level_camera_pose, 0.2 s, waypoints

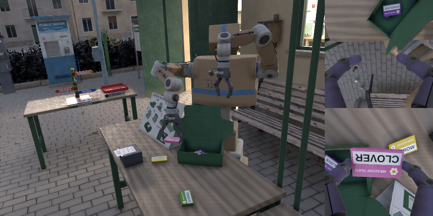R 6 614 1240, -5 99 -13, -93 0 36, 84, tips 0 -54 146, 0 46 147. L 293 387 1245, -3 99 -10, -40 8 91, 59, tips 0 38 138, 0 -38 139. Base. Camera 800, -3 33 94, 100 8 0
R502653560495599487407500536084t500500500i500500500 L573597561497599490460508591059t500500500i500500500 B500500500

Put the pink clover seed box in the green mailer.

R526654554495599486406500534069t500511500i500483499 L573597561497599490460507591059t500501500
